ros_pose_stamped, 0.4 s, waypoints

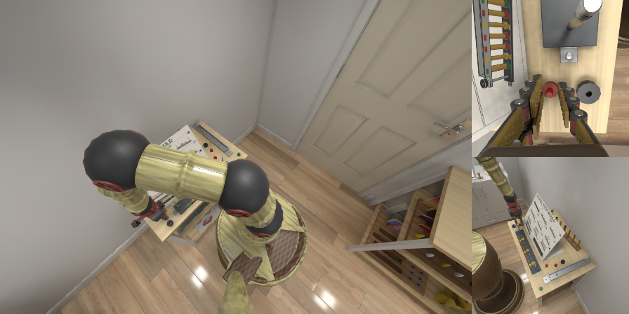R 426 256 823, 8 -1 -100, -100 -1 -8, 21. Base. Camera 22 145 1753, 33 -38 -86, -75 -67 0
pose: {position: {x: 0.4263, y: 0.2556, z: 0.8226}, orientation: {x: -0.711, y: 0.702, z: -0.029, w: 0.024}}
gripper: {position: 0.0214}
base: {forward: 0.0000, left: 0.0000, turn_left: 0.000}

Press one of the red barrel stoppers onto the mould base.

pose: {position: {x: 0.4266, y: 0.2565, z: 0.8289}, orientation: {x: -0.711, y: 0.702, z: -0.029, w: 0.025}}
gripper: {position: 0.0000}
